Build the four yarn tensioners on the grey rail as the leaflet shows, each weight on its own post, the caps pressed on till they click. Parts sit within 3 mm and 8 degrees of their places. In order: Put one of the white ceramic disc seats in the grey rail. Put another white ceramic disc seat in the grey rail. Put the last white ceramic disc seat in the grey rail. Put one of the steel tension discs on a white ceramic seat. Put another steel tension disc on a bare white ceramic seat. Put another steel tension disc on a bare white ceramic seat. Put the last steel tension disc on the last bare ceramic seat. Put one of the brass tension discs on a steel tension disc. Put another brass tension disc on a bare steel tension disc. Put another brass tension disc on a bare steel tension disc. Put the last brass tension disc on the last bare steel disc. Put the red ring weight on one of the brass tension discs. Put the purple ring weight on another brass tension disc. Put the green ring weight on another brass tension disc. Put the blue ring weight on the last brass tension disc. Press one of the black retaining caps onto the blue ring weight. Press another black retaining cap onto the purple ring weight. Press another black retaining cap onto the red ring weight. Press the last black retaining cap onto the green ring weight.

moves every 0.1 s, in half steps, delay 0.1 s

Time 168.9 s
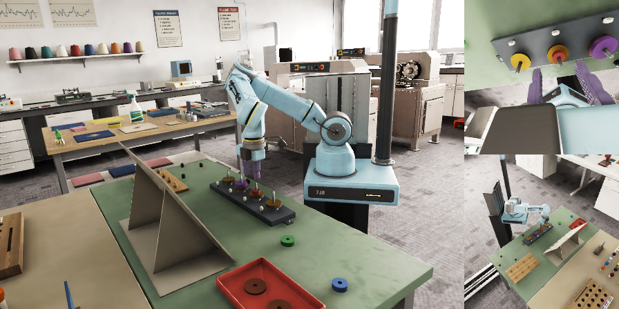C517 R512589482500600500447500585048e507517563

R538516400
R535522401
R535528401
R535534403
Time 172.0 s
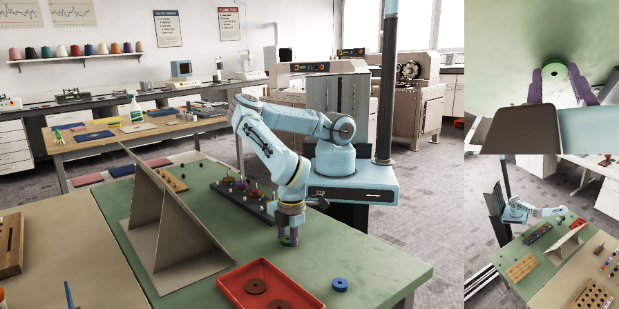C517 R530616431500600500447500585037e506540506

hold
hold
hold
hold
R500486502
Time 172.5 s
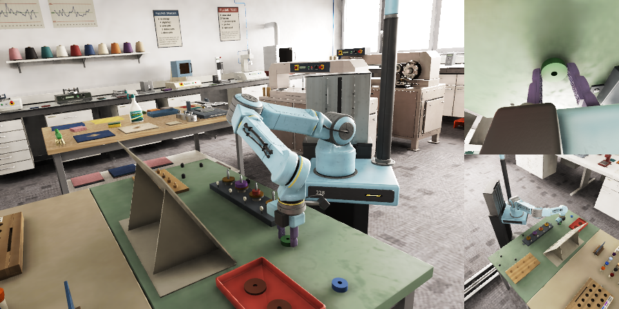C517 R530616431500600500447500585036e506540506

R499470506
R497452526
R495440546
R494434566
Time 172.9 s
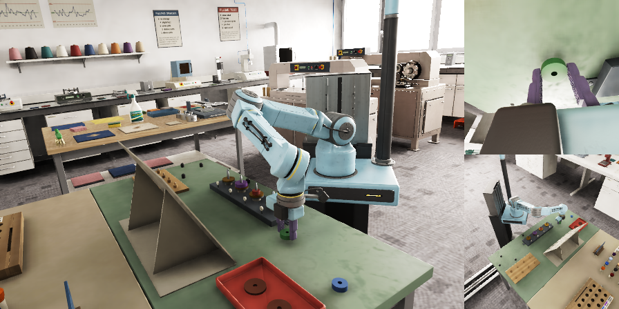C517 R529610433500600500447500585036e506536509

R494436574e493452578
R491440579e497456582
R490446583e500456587
R492458586e502462589
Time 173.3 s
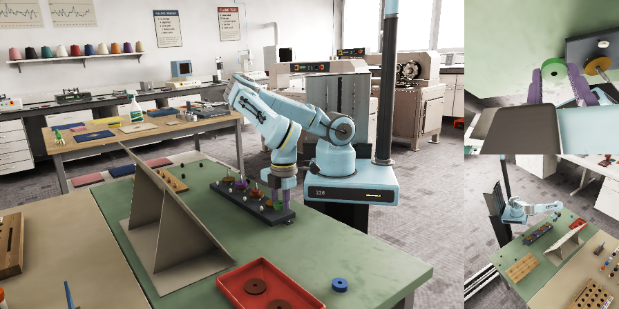C517 R527596449500600500447500585036e505525526

R492470586e502472587
R494492574
R496510554
R497516530
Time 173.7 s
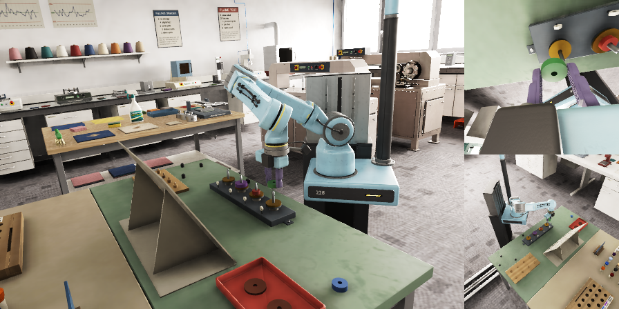C517 R526590467500600500447500585036e505519544

R499512512
R500510502
R500508500
R500504500
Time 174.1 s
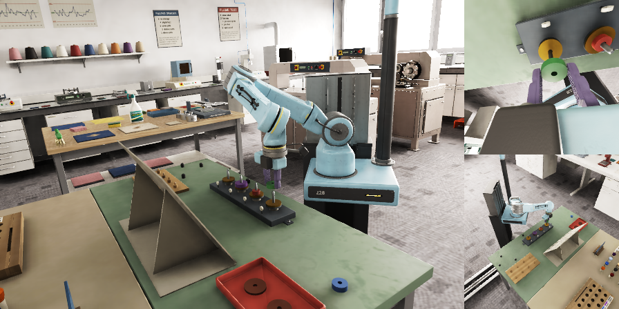C517 R525593471500600500447500585036e504519547

hold
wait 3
R500504500
R500510498
R500516498
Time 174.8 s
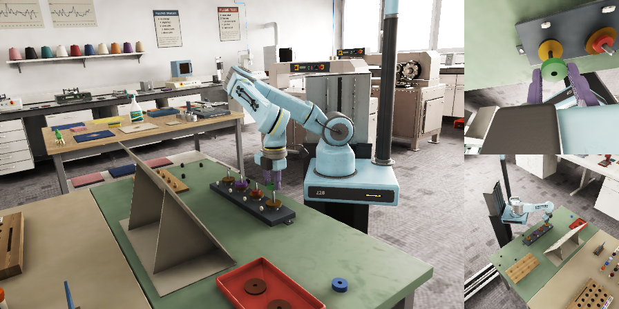C517 R525593471500600500447500585036e504520547

R500520500
R500526502
R500530500
R500532500
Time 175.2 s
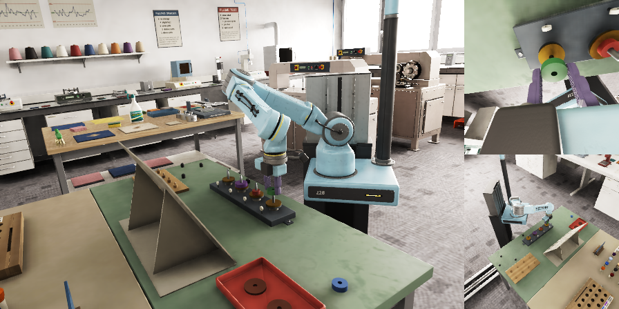C517 R525598471500600500447500585036e503522546

R500530500
R500522500
R502512500
hold
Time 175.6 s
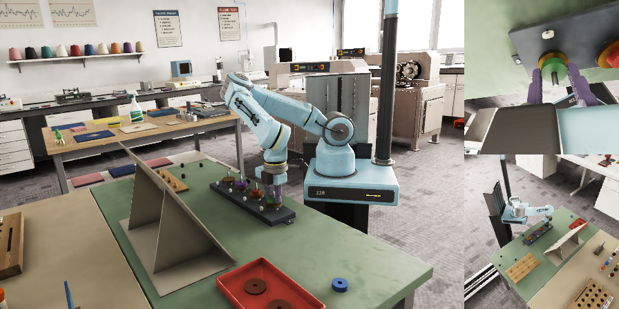C517 R525605471500600500447500585036e501526545

R500500500
hold
hold
R500500500500500500510
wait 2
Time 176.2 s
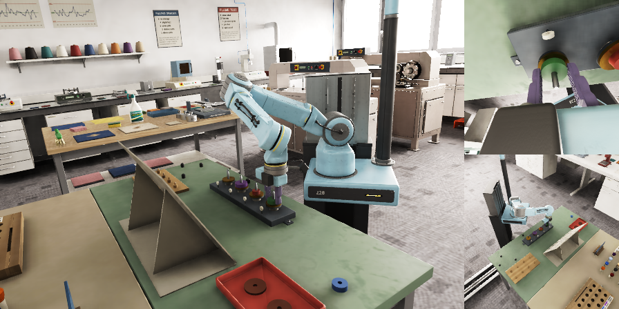C517 R525605471500600500447500585037e501526544

hold
hold
R502498496
R502486496
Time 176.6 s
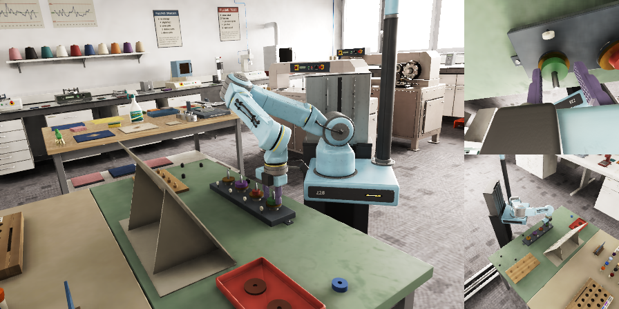C517 R525605471500600500447500585047e501526544

R500466498e507484507
R504452484500500500495e511480495
R513448457
R520460430
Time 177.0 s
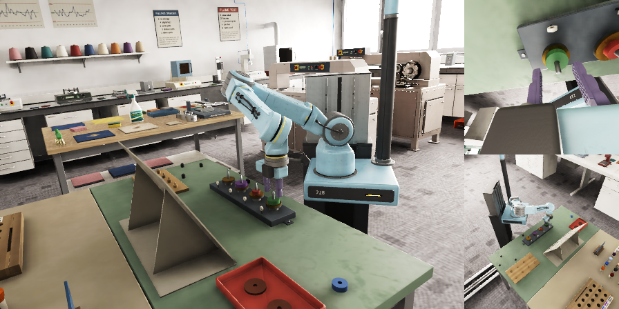C517 R526597468500600500447500585042e502523544

R527484408
R528504397
R530514395
R530518397e520532396
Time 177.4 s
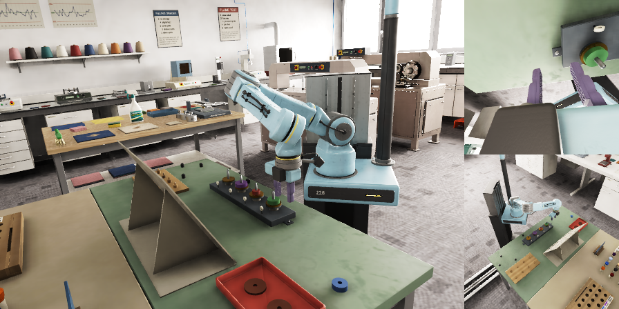C517 R532594448500600500447500585042e506522526

R530524397e524536400
R528526399e531536403
R530524399e537536406
R530526399e543538408
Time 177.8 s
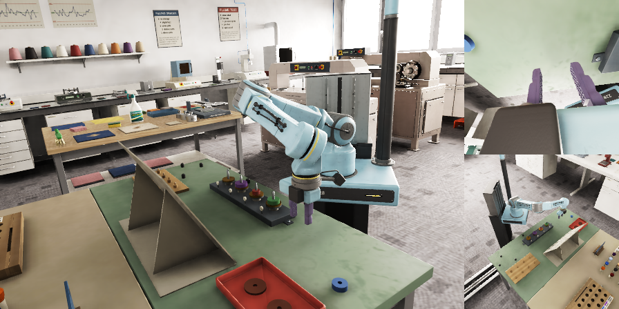C517 R539599425501600500447500585042e512530503

R528528400e551536409
R528528399500502502500e557544410
R528526399
R525526408
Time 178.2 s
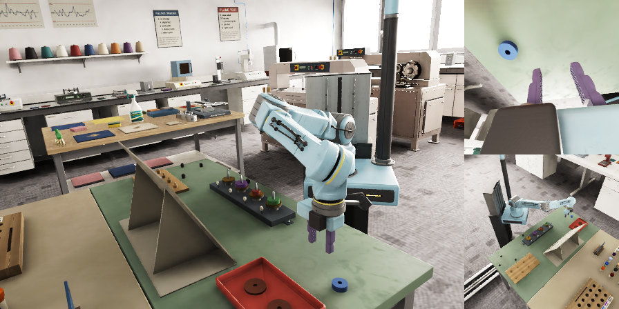C517 R546605403500600501448499585042e523538483

R521522424
R514518445
R508514469
R501510488
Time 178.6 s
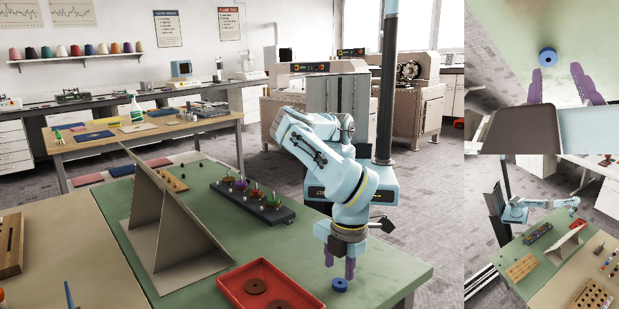C517 R550609388500600501448500585042e537547468

hold
hold
R500500500
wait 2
R496508498
R494518495
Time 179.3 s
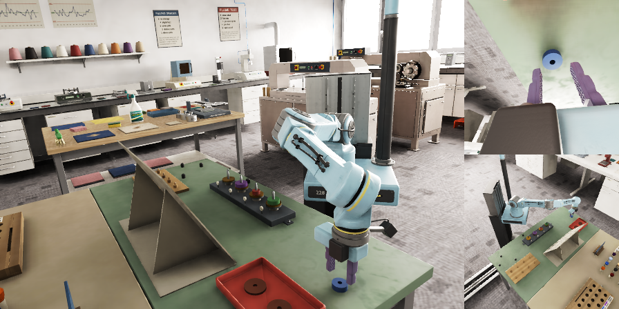C517 R550610387500600500448500585042e538548467

R496524496
R498524500
R496516504
R495508506
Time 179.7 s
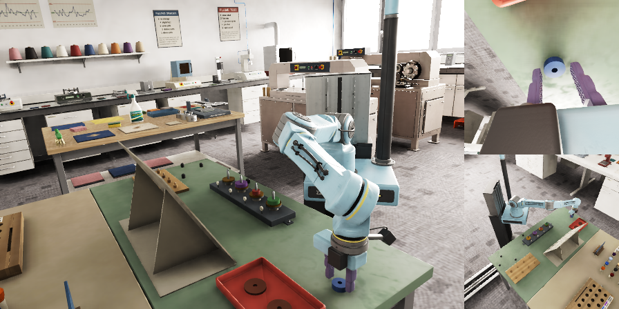C517 R550615386500600500448500585042e538551466

R498502504
hold
R500500500500498500482
hold
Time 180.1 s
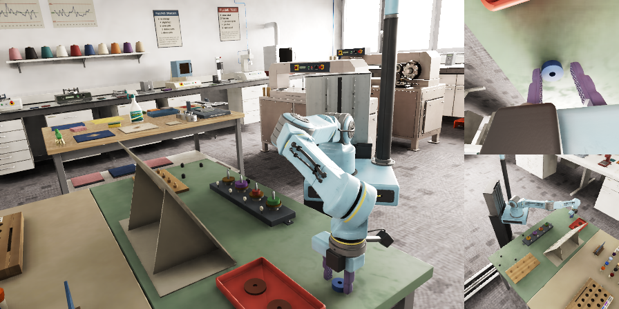C517 R549616387500600500448500585042e537552467

R500500500500500500500
hold
hold
hold
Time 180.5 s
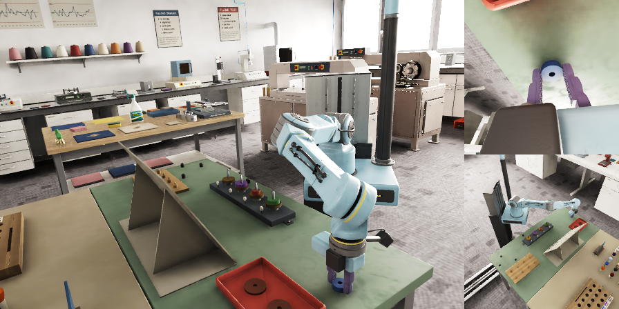C517 R549616387500600500447500585030e537551467

R500498500500500500490
hold
hold
hold
hold
